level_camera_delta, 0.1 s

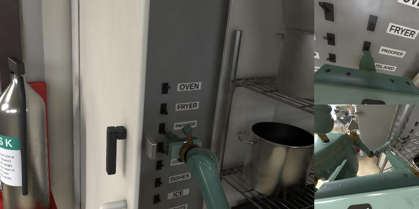R 637 186 591, -91 39 -9, -17 -18 97, 110. L 72 453 1028, -45 -2 89, 89 1 45, 0. Camera 1957, 2 32 95, 100 -7 0

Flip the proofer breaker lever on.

R500500499500500500500 L496525508500500500500
